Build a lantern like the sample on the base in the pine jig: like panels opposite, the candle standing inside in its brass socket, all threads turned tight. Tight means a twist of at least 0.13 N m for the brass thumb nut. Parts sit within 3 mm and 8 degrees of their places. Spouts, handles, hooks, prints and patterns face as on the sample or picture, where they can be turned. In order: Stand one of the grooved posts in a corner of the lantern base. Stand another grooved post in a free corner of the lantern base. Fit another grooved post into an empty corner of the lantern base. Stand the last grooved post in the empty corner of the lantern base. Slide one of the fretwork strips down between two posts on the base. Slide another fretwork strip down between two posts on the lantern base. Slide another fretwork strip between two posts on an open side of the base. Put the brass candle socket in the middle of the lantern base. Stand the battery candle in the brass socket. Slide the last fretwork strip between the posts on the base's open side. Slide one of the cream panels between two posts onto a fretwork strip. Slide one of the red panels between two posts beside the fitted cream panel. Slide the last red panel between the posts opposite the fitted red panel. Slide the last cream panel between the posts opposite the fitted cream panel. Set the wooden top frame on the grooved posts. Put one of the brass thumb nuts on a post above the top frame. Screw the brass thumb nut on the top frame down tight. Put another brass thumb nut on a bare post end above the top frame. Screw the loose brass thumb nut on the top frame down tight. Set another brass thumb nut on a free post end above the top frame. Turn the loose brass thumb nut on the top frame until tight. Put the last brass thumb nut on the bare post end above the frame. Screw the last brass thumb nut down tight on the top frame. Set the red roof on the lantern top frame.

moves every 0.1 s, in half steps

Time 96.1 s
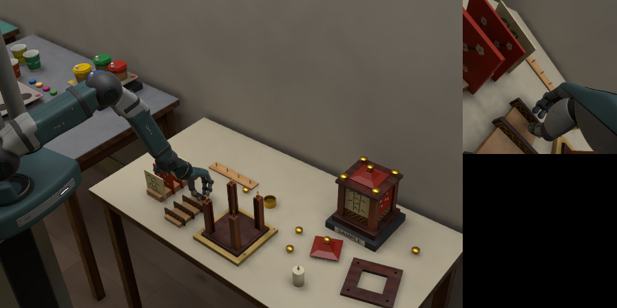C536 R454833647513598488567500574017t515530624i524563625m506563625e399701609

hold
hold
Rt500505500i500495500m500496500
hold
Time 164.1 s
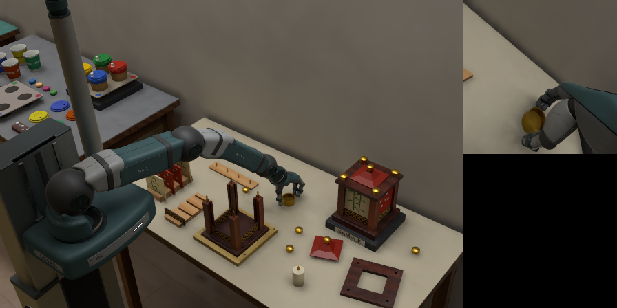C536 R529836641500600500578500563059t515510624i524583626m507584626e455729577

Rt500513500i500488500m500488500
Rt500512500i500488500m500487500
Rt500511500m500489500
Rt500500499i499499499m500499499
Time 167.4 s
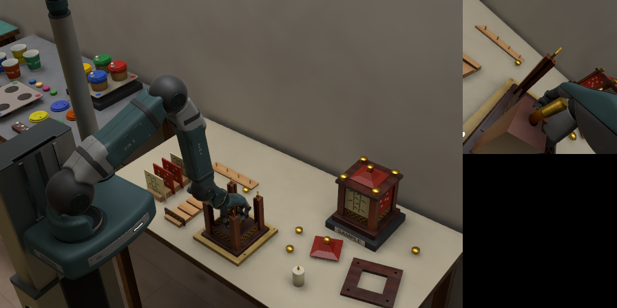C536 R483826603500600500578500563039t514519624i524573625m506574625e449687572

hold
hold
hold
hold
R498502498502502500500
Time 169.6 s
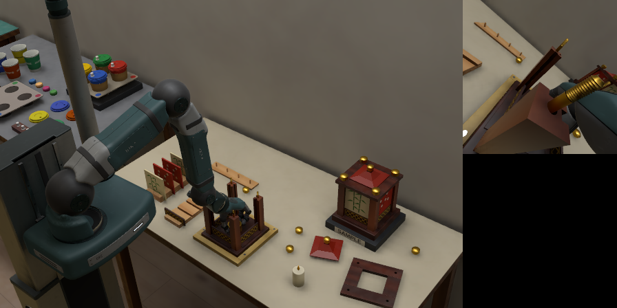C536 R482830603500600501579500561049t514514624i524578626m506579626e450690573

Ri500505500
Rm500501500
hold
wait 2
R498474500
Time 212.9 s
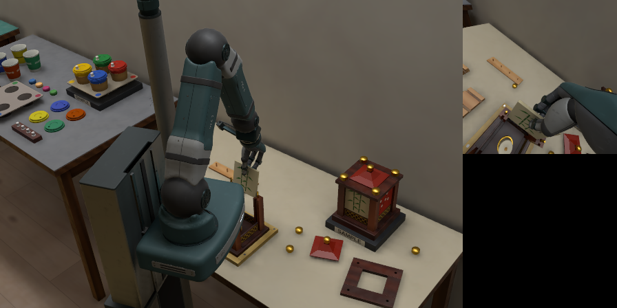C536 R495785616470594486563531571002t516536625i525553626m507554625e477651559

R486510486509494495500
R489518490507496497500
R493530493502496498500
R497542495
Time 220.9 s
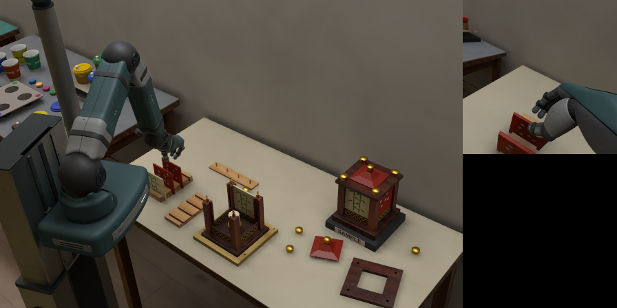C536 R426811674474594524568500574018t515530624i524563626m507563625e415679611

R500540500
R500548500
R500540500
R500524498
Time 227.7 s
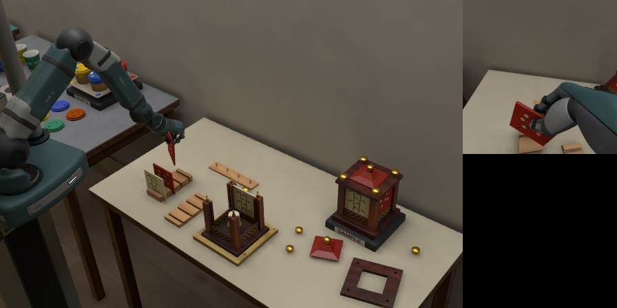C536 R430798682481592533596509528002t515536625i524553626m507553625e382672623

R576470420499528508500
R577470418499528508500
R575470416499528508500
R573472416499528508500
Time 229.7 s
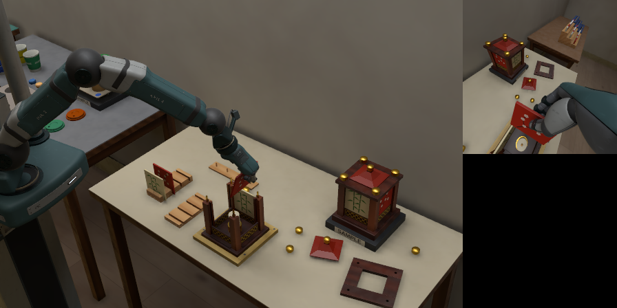C536 R496771592496587549570537439002t515536625i524553626m507553625e399668578

R525548453502510502500
R514560474500506500500
R506548487500504500500
R501526496
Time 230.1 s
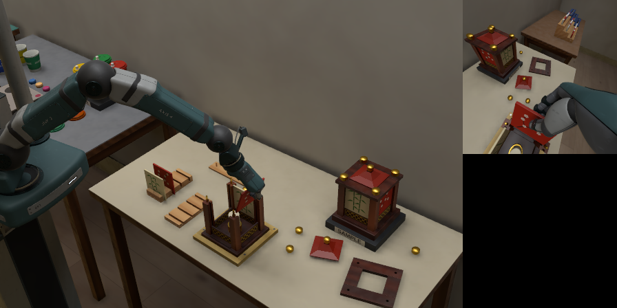C536 R499781587497587549567538436002t515536625i524553626m507553625e405675576

R498510498
R498504500
hold
Rt501505499
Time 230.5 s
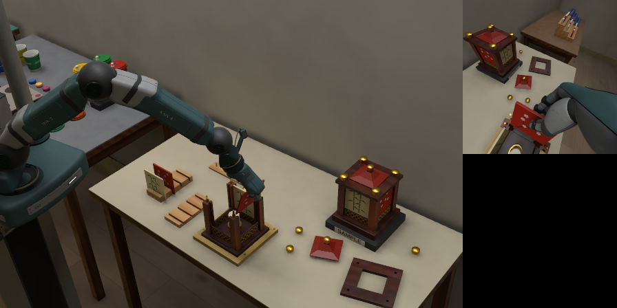C536 R498783587498587549567538436002t515536625i524553626m507553625e405676575

hold
hold
R502502502500498502500
R503502505499496506500
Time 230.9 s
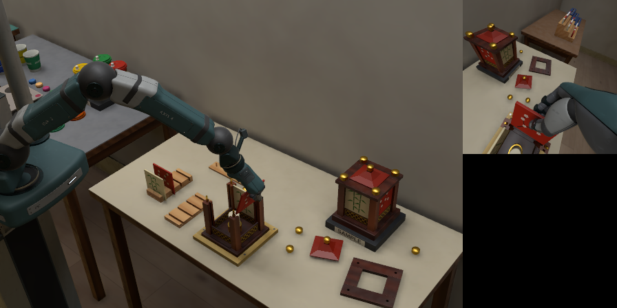C536 R499783587496587549567539436002t515536625i524553626m507553625e406676576

R503504507499496508500
R501502506499496506500
R499502504
R500502500
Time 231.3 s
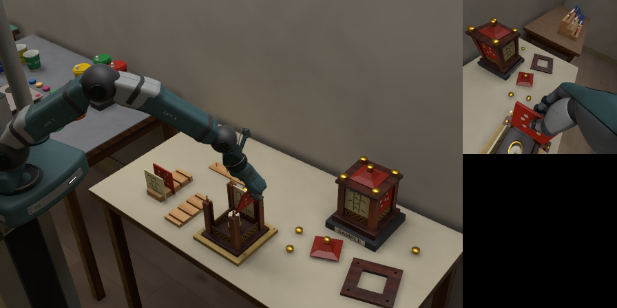C536 R499783588492587548567541438002t515536625i524553626m507553625e407678576

R500504500
R500504500
R500502500
R500502500500500498500
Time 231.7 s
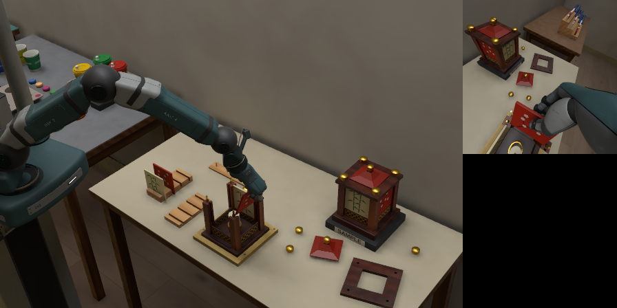C536 R499784588492587548567540438002t515536625i524553626m507553625e407679576

R496502499501500494500
R494500499501500490500
R496500497
R501500496500500498500
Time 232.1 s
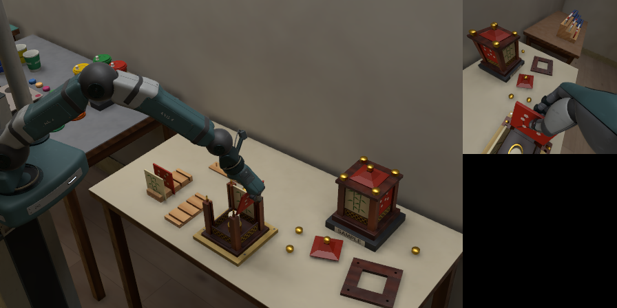C536 R498785588497587549569537438002t515536625i524553626m507553625e406677576

R503504496
R500506498
hold
hold
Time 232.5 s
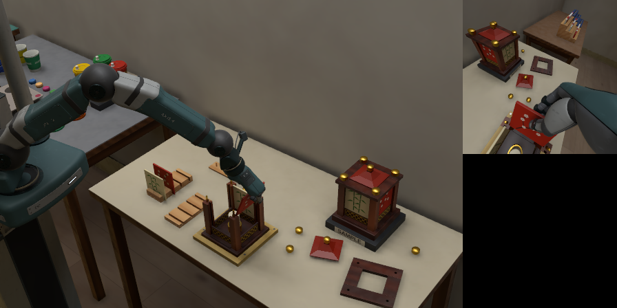C536 R499785588497587548569537438002t515536625i524553626m507553625e407678576

hold
hold
hold
R491498509499494496500
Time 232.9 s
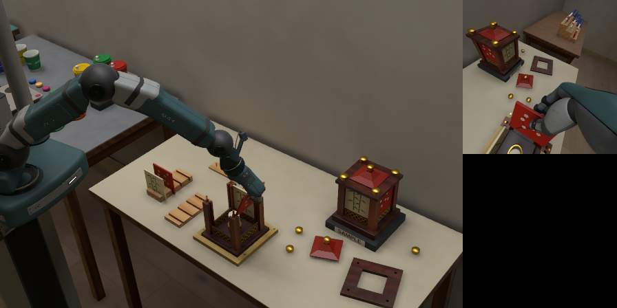C536 R498785588497587548569537438002t515536625i524553626m507553625e407678576

R481498517497488492500
R479498521495486491500
R481502517495488493500
R486510512497490495500
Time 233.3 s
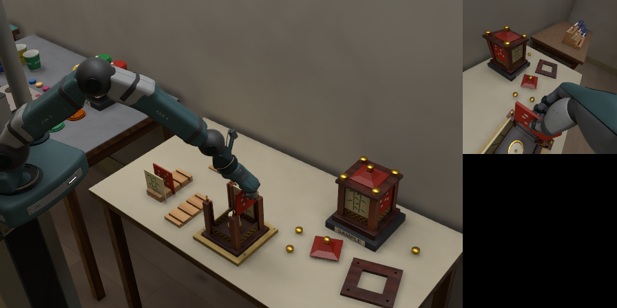C536 R495786591497589546576532443003t515535625i524553626m507553625e404674577

R490516511499492496500
R493528507m499499500
R497542504
R500562502
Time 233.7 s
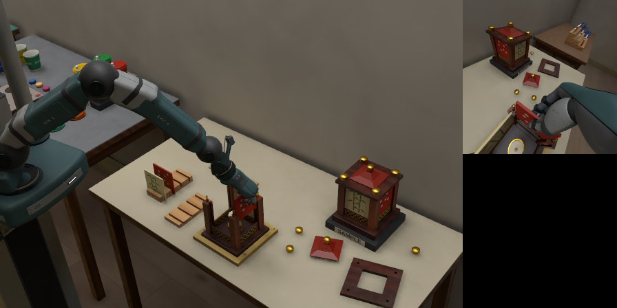C536 R493793592497589545578530445003t516535625i525554626m506554626e406677578

R500572502
R498568502
R500554502
R500536502
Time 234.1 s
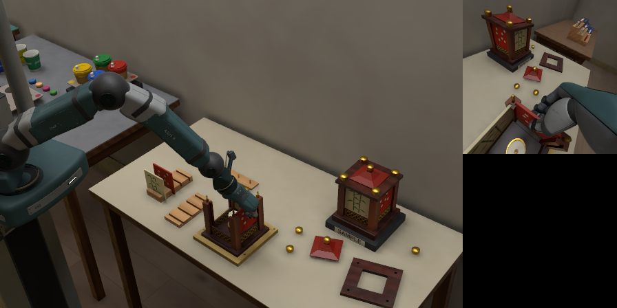C536 R494806592497589545578530445003t516535625i525554626m506554626e411686578

R498520502
R498508500
hold
hold
hold
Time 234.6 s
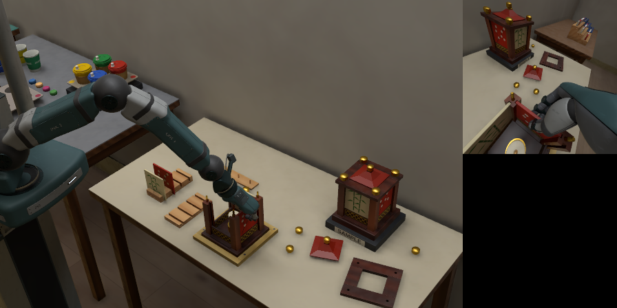C536 R494808592498589545578529445003t516535625i525554626m506553626e412687578

Rt500506498
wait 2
R500502502500500500500t500503499i500499499m500499499
Rt500500501i500501500m500501500
R498502502t500498500i500503500m500503500
Rt500496499i500505500m500505500
Rt500493499i500511500m500509500
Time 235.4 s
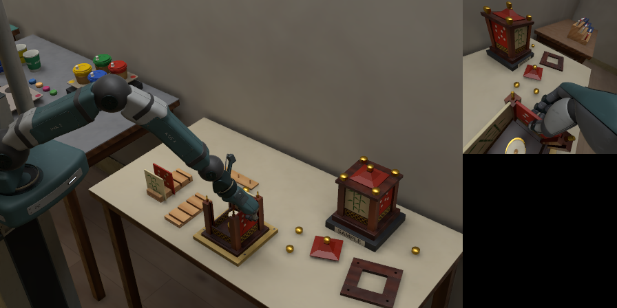C536 R493808592498589545578529445008t516533625i524556626m506556625e412687579

Rt500496499i499508499m500507500
Rt499500500i499504499m500504500
Rt500503500
Ri500499500
hold
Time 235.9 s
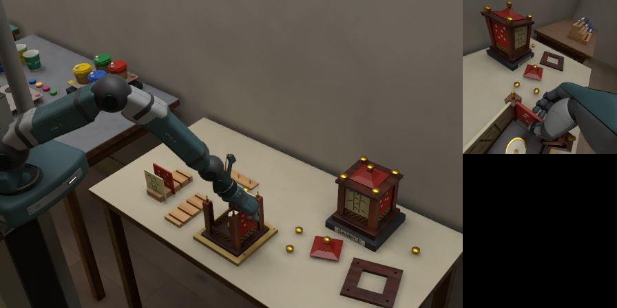C536 R493808593498589545578529445016t515531624i524563625m506562625e412687579

hold
R500480500
R500456500
R500434500
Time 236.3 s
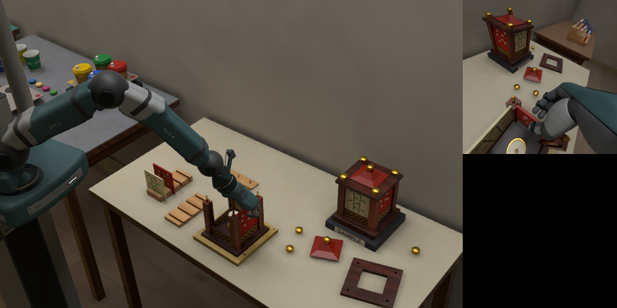C536 R493802593498589545578529445016t515532624i524562625m506563625e410684578

R500424500
R500436500
R500458500
R500482500
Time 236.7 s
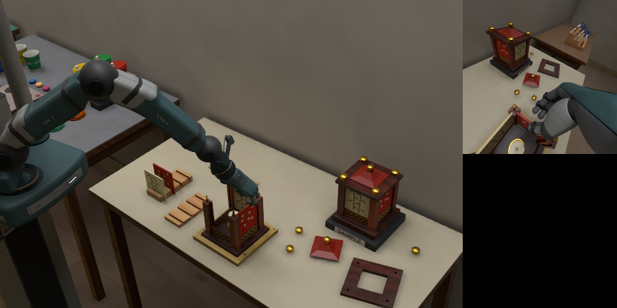C536 R493791592498589545578529445016t515532624i524562625m506563625e406676578

hold
hold
B501500500
B507500504
B518500511
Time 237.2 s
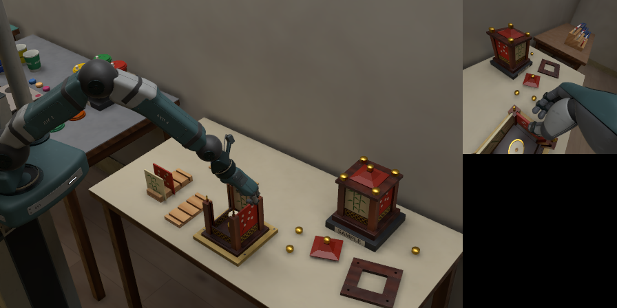C536 R494790593498589545579529445016t515532624i524562625m506563625e406676578

R502500498 B531501520
R504502499 B543501527
R502502502 B553501531
B560502535
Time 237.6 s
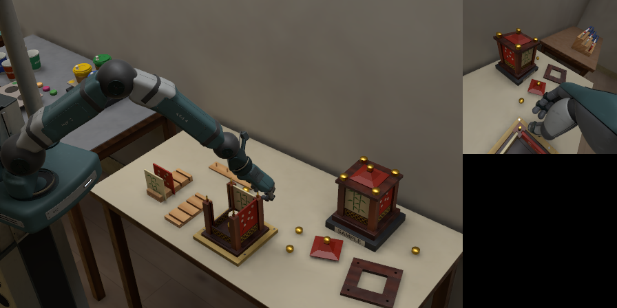C536 R507790596495589544582529451016t515532624i524562625m506563625e421676575

B564502540
B565502540
B563502538
B559502536
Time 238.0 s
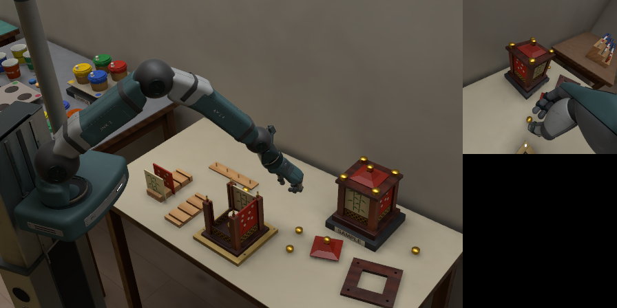C536 R526791603490589544587530460016t515532624i524562625m506563625e444676574

B551502531
B542501525
R498498500 B530501517
R498498498 B517501509
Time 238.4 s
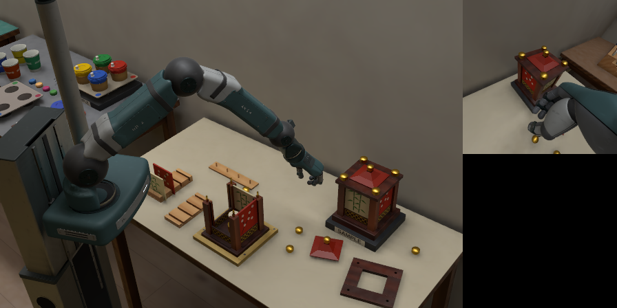C536 R542791611486589543590530468016t515532624i524562625m506563625e461676574

hold
hold
hold
hold
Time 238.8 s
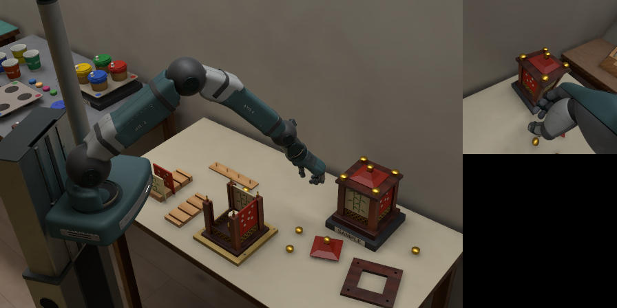C536 R543790611486589542590529468016t515532624i524562625m506563625e462676574

hold
hold
hold
R478502509500496498500t500499500i500501500m500501500 B500500500
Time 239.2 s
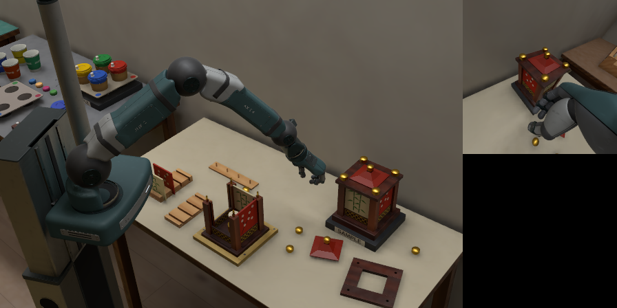C536 R543790611486589543590529468016t515532624i524562625m506563625e462676574

R453506519501492496500
R427508532499486496500
R411508540499482494500
R405512543499480494500
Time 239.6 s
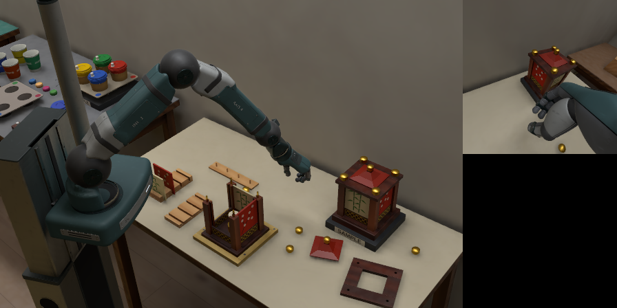C536 R529792617485590541594526477017t515531624i524563625m506563625e457671577

R403512544501480494500
R402510546501478494500
R400512546501478494500
R402512546501478494500
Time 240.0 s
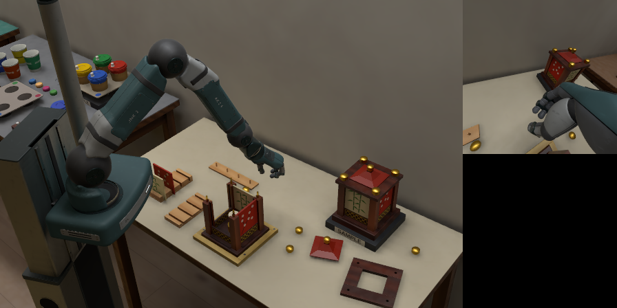C536 R511794625484591539597522490017t515531624i524563625m506563625e450666582

R402512546501476494500
R402510546501474494500
R400510548501474494500
R400512548501474496500
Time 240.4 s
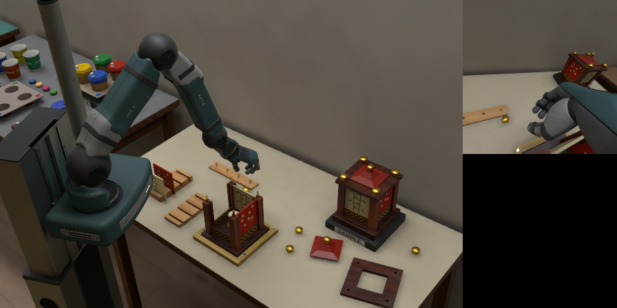C536 R489797635481591536598516510017t515531624i524563625m506563625e443664589

R400512546503474494500
R400510546503474494500
R400510546503472494500
R400512546503470494500
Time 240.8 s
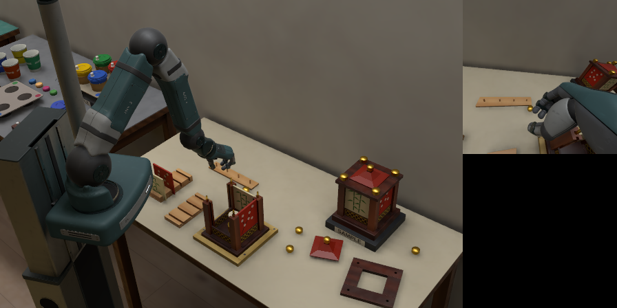C536 R471799643479592534596512527017t515531624i524563625m506563625e436665596

R400512548503470494500
R398512546503470496500
R398510546503470494500
R398510546505470495500
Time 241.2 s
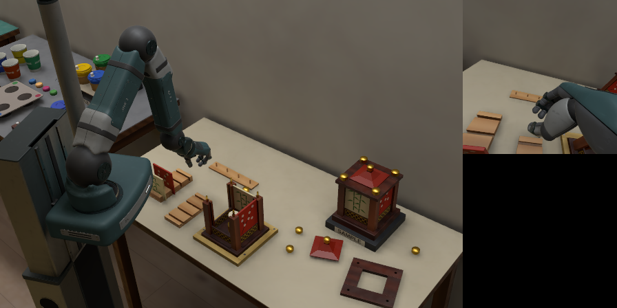C536 R448802654476592530586507550017t515531624i524563625m506563625e428666605

R400512546505470495500
R400512546505470495500
R403512542505472497500
R418516535505476497500
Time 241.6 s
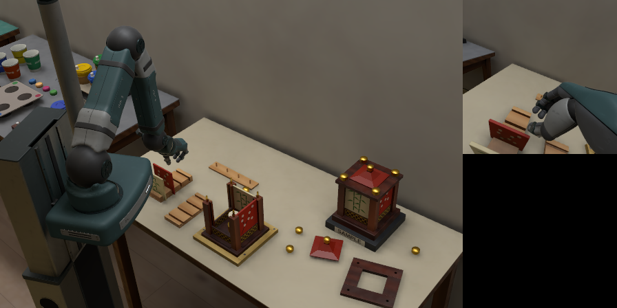C536 R428804663473593527574502568017t515531624i524563625m506563625e418670613

R440520526504482499500
R465522515502490500500
R485522506
R494516501
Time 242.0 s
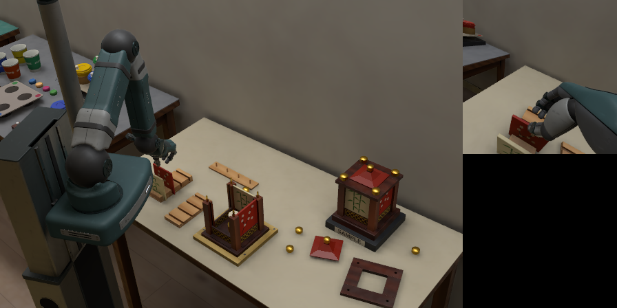C536 R420809666472593526568500574017t515531624i524563625m506563625e414674618

hold
R500502500
hold
hold
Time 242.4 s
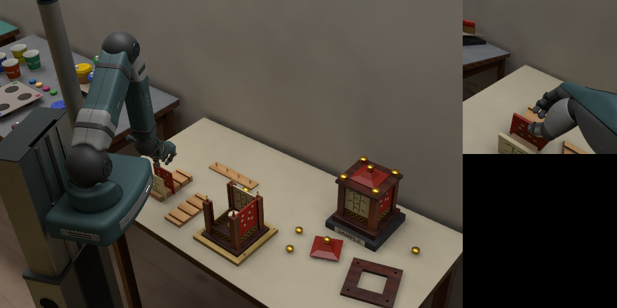C536 R419810666472592526568500574017t515531624i524563625m506563625e414675618

hold
R500512500
R500526500
R500540500
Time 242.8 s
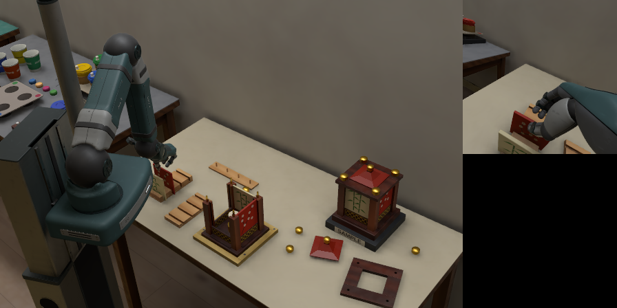C536 R419813667472592526568500574017t515531624i524563625m506563625e414678620

R500546498
R500538500
R500524498
R502510500
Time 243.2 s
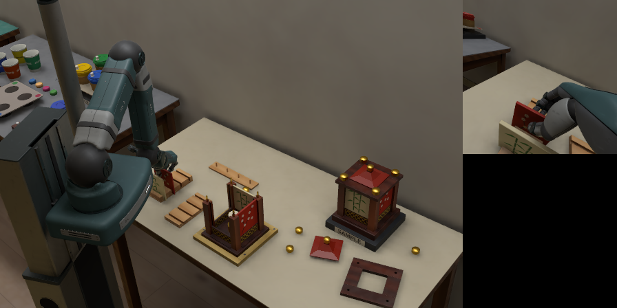C536 R419821666472592526568500574017t515531624i524563625m506563625e415685624

hold
hold
Rt500505500i500496500m500495500
hold
Rt500505500i500496500m500495500
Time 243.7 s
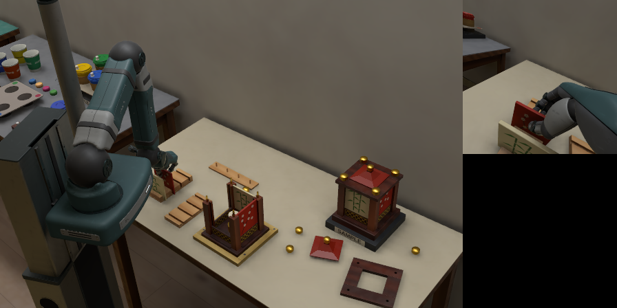C536 R419821667472592526568500574011t515534625i524561625m506560625e416686624

Rt500505500i500495500m500495500
Rt500505500m500495500
Rt500505500i500495500m500495500
Rt499500500i500495500m501500500
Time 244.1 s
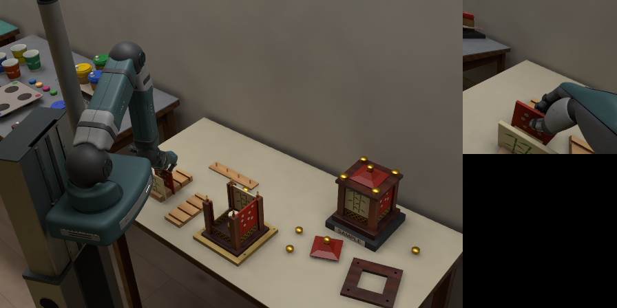C536 R420821667472592526568500574003t515538625i524556626m506555626e416685624

Rt500503499i500499500m500498499
Rt500506498i499499499m500497498
hold
Rt500507498i499498499
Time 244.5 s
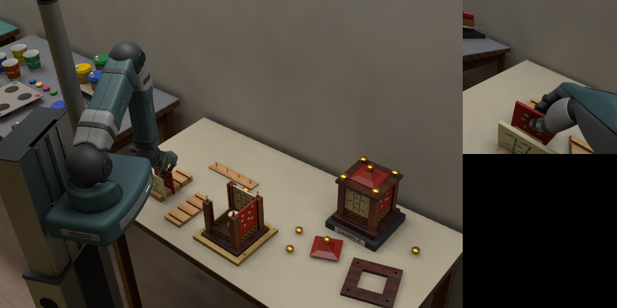C536 R419821667472592526568500573002t515538625i524556626m506555625e416685624

hold
hold
R500484500
R500464500
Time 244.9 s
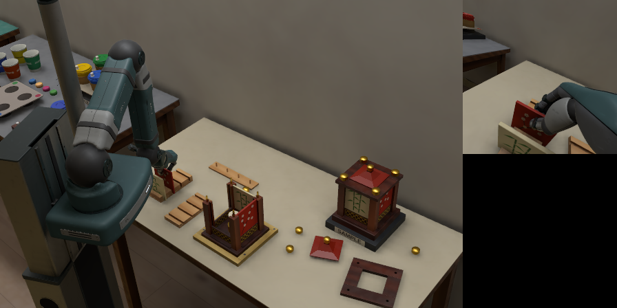C536 R420819667472592526568500574002t515538625i523556625m507555625e416684624

R501450504500498500500
R502448512
R507458535
R510470556
